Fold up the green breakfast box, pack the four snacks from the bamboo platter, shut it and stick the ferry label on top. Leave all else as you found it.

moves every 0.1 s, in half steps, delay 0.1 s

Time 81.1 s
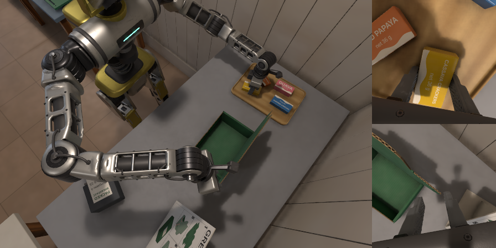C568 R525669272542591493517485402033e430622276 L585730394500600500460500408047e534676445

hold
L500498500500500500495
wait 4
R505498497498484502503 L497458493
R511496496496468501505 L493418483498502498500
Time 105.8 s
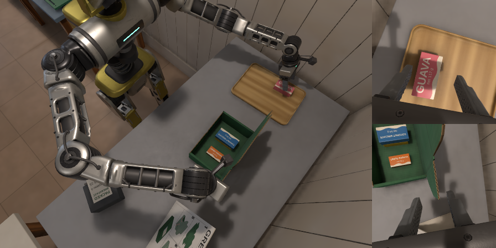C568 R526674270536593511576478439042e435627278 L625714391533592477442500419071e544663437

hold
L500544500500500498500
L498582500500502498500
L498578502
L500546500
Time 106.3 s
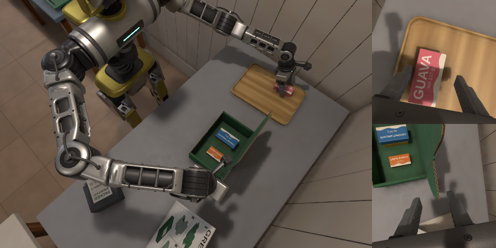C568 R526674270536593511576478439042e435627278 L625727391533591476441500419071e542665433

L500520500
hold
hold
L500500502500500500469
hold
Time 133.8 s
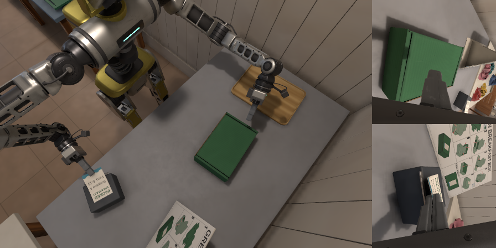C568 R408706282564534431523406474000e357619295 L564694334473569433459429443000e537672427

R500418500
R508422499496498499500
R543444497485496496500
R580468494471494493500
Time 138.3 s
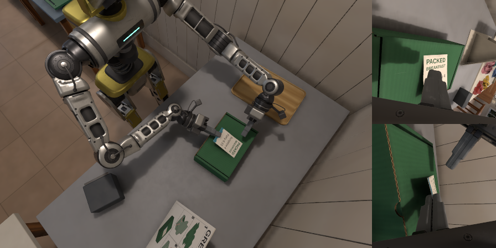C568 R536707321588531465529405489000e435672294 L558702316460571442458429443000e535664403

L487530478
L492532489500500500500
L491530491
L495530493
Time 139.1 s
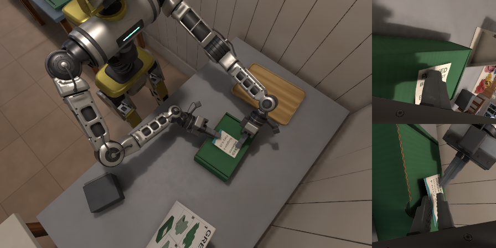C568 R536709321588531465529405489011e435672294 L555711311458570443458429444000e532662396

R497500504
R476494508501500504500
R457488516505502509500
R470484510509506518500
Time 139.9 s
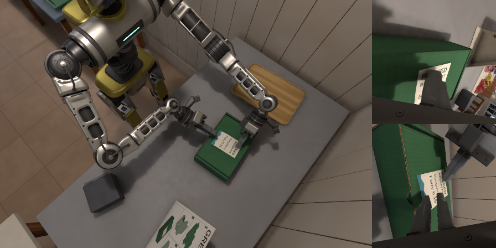C568 R531704323578552465547414479011e439666291 L555711311457570443458429444000e532662396

R540494476512506526500e544468505
R552506468509504518500
R559518461
R557532456
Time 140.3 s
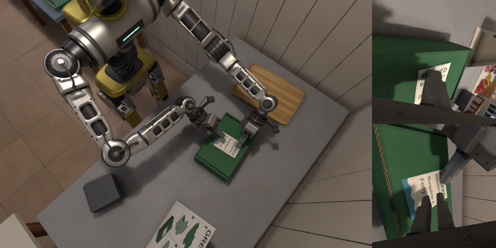C568 R541704317568566466559425471011e447662293 L555711311457570443458429444000e532661396

R551538461
R532534477
R509526493
R487518508
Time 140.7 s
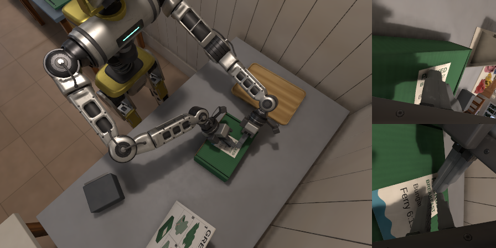C568 R549710311568566466559425471011e449663296 L555711311458570443458429444000e532661396

R473516520
R461516528
R457516532
R457516532
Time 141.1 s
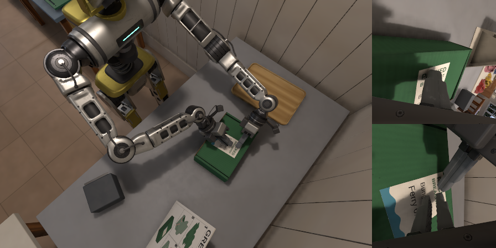C568 R545710314568565466558424471009e446665295 L555711311457570443458429444000e532661396

R458516534e485510496
R458516534
R461514532
R472514522
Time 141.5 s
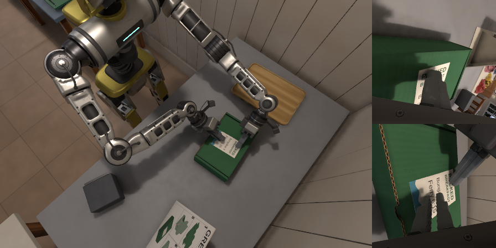C568 R537710320569564466557423472009e443667294 L555711311457570443458429444000e532662396

R489510508
R508492485
R526474462
R544474438
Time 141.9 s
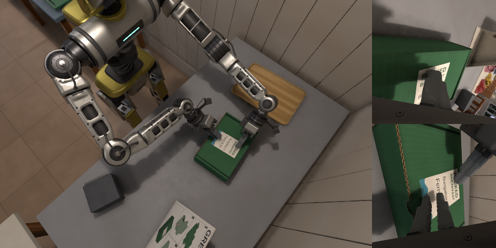C568 R537709319568565466559424471011e444665293 L555711311458570443458429444000e532662396

R552494429
R554512429
R550522437
R532524463
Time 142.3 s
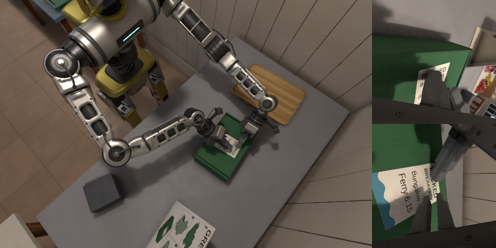C568 R548708305568566467559425471011e447661293 L555711311457570443458429444000e532662396

R510524489
R486518510
R470516522e485506494
R459518532
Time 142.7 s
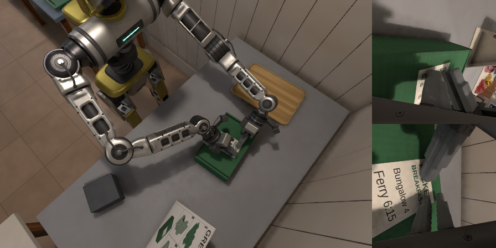C568 R549709303569564466558423472009e446662293 L555711311457570443458429444000e532662396

R454518535
R454516535
R454516535
R456516536
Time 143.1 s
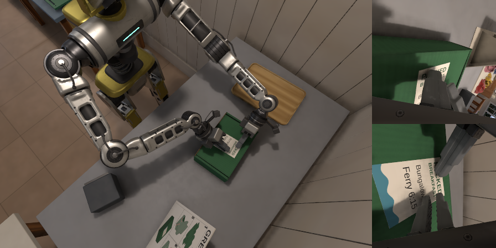C568 R541710309569564466557423472010e441664291 L555711311457570443458429444000e532662396

R456516536
R456516536
R459516532
R472514524
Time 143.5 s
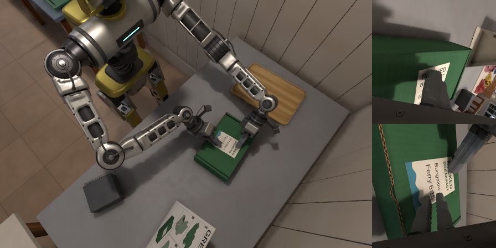C568 R533710315569564466557423472009e438666291 L555711311457570443458429444000e532662396

R488510514
R511492508
R535474508
R561474510e554480517
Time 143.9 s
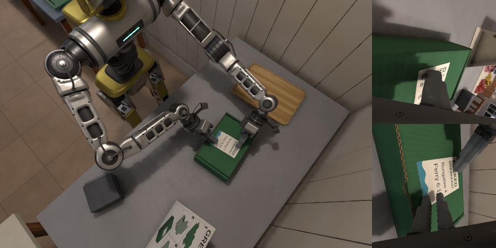C568 R533709317568565466558424471011e440665291 L555711311458570443458429444000e532662396

R573492511
R573512509
R564524502
R539526498
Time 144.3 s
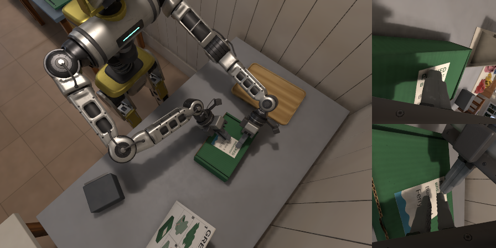C568 R548708319568566467559425471011e452664299 L555711311457570443458429444000e532662396

R510522502
R484516512
R468514525
R456516534
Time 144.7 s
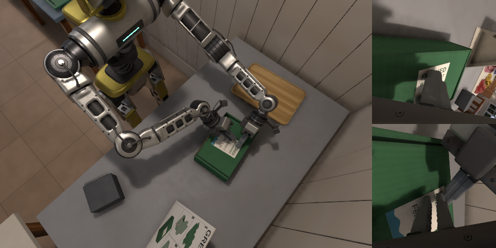C568 R550710320569564466558423471009e452665299 L555711311457570443458429444000e532662396

R454516535
R454516533
R456514534
R470514524
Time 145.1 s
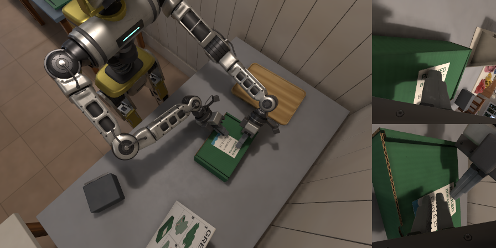C568 R541710326569564466557423472009e448668299 L555711311457570443458429444000e532662396

hold
hold
hold
R484478501501500504506 L502480510502498498510
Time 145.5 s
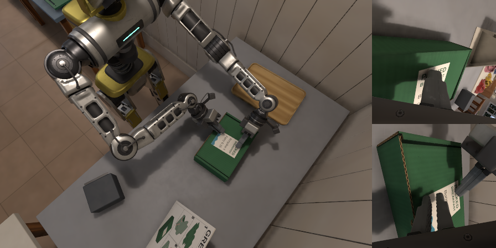C568 R539710327569564466557423472010e448669299 L555711311457570443458429444000e532662396

R470444497501500504522e492472472 L503446523502498498526
R454432487 L503432547
R437440478502500500517 L504440567500500500520
R427450474 L504450578
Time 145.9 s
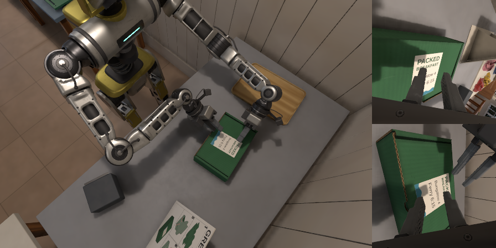C568 R530698325568565467559424471048e443663291 L555699320459571443458430443046e535667409

R427450472500500500517 L504450578500502502520e521510574
R427450474 L504452578
R431454477 L505456572
R456472485 L503472545
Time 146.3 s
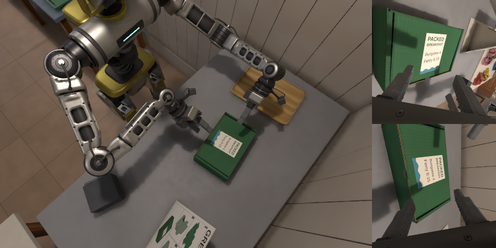C568 R515688320568565467559424471065e431658283 L556689336459571443458429443066e539669424

R483490493
L500500502
R500500498
hold
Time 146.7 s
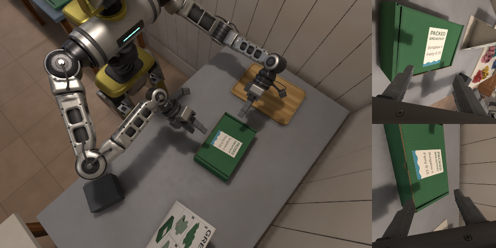C568 R513687319568566467559424471065e429658282 L556688338458571443458429443066e539669426

hold
hold
hold
hold
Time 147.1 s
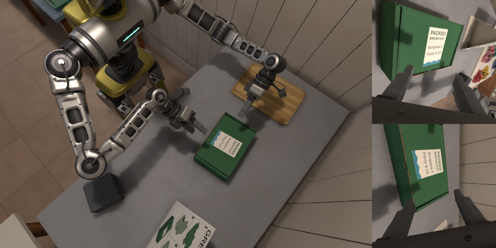C568 R513687319568565467559424471065e429658282 L556688338458571443458429443066e539669426

hold
hold
hold
hold
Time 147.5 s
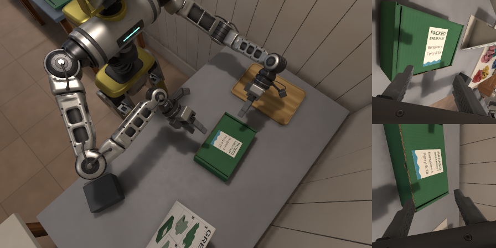C568 R513687319568565467559424471065e429658282 L556688338458571443458429443066e539669426

done
